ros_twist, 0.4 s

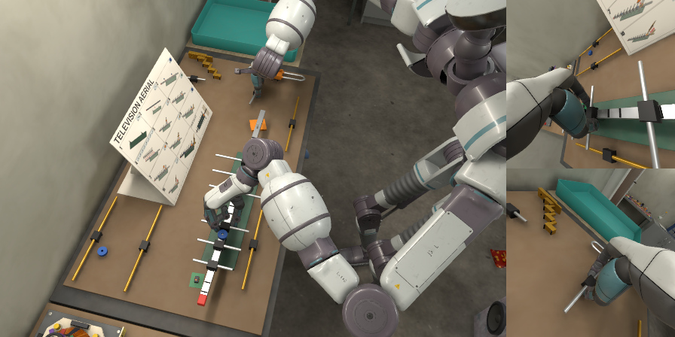R 512 -478 36, 0 0 -100, -12 -99 0, 12, tips 19 34 153, 24 78 154, 9 55 80. L 692 132 98, -5 34 -94, -99 -17 -1, 15, tips 21 -33 152, 24 -81 154, 9 -56 78. Base. Camera 730 688 1119, -11 -58 -80, -99 13 5

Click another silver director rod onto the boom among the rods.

right_twist: {linear: {x: 0.020, y: 0.069, z: 0.120}, angular: {x: 0.00, y: -0.01, z: 0.31}}
right_gripper: {position: 0.000}
right_thumb: {thumb_x: 0.000, thumb_y: 0.000, thumb_z: 0.000}
right_index: {index_x: 0.000, index_y: 0.000, index_z: 0.000}
right_middle: {middle_x: 0.000, middle_y: 0.003, middle_z: -0.002}
left_twist: {linear: {x: 0.001, y: -0.002, z: 0.040}, angular: {x: 0.00, y: 0.00, z: 0.00}}
left_gripper: {position: 0.018}
left_thumb: {thumb_x: -0.005, thumb_y: 0.037, thumb_z: 0.007}
left_index: {index_x: -0.006, index_y: -0.037, index_z: 0.009}
left_middle: {middle_x: 0.000, middle_y: 0.000, middle_z: 0.000}
cmd_vel: {linear: {x: 0.000, y: 0.000}, angular: {z: 0.000}}
